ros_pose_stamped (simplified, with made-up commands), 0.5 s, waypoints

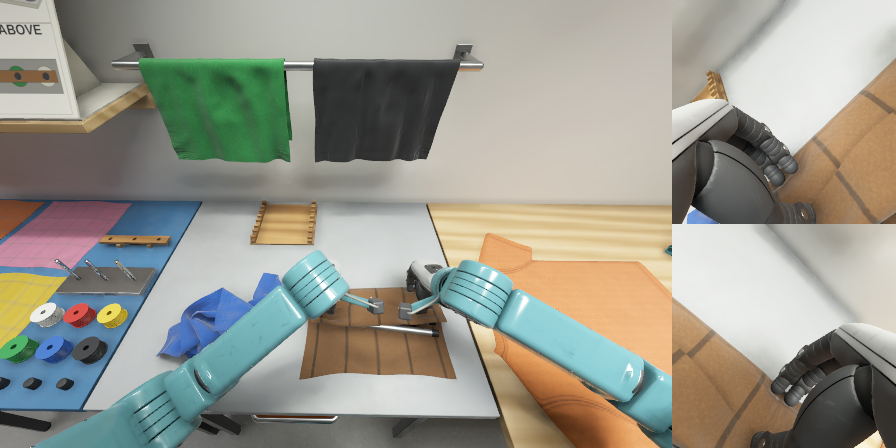R 461 -170 788, -1 0 -100, 100 -1 -1, 36, tips 15 22 124, 22 73 126, 4 72 125. L 456 11 789, -8 0 -100, -100 1 8, 28, tips 15 -26 125, 21 -69 125, 4 -69 125. Base. Head 0 45. Camera 180 0 1289, 71 0 -71, 0 -100 0
right_pose: {position: {x: 0.4611, y: -0.1699, z: 0.7876}, orientation: {x: -0.711, y: -0.704, z: 0.004, w: 0.004}}
right_gripper: {position: 0.0359}
right_thumb: {thumb_x: 0.0149, thumb_y: 0.0219, thumb_z: 0.1240}
right_index: {index_x: 0.0217, index_y: 0.0731, index_z: 0.1257}
right_middle: {middle_x: 0.0045, middle_y: 0.0725, middle_z: 0.1250}
left_pose: {position: {x: 0.4557, y: 0.0111, z: 0.7893}, orientation: {x: 0.705, y: -0.709, z: -0.028, w: 0.028}}
left_gripper: {position: 0.0282}
left_thumb: {thumb_x: 0.0153, thumb_y: -0.0256, thumb_z: 0.1245}
left_index: {index_x: 0.0211, index_y: -0.0691, index_z: 0.1252}
left_middle: {middle_x: 0.0041, middle_y: -0.0686, middle_z: 0.1250}
base: {forward: 0.0000, left: 0.0000, turn_left: 0.000}
head: {pan: 0.001, tilt: 0.785}

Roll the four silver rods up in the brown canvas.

right_pose: {position: {x: 0.4551, y: -0.1699, z: 0.7816}, orientation: {x: -0.709, y: -0.701, z: -0.055, w: -0.055}}
right_gripper: {position: 0.0478}
right_thumb: {thumb_x: 0.0148, thumb_y: 0.0138, thumb_z: 0.1241}
right_index: {index_x: 0.0214, index_y: 0.0786, index_z: 0.1256}
right_middle: {middle_x: 0.0044, middle_y: 0.0790, middle_z: 0.1251}
left_pose: {position: {x: 0.4497, y: 0.0111, z: 0.7873}, orientation: {x: 0.705, y: -0.709, z: 0.015, w: -0.014}}
left_gripper: {position: 0.0389}
left_thumb: {thumb_x: 0.0151, thumb_y: -0.0183, thumb_z: 0.1244}
left_index: {index_x: 0.0212, index_y: -0.0742, index_z: 0.1254}
left_middle: {middle_x: 0.0042, middle_y: -0.0742, middle_z: 0.1255}
base: {forward: -0.0001, left: -0.0002, turn_left: 0.000}
head: {pan: 0.003, tilt: 0.784}
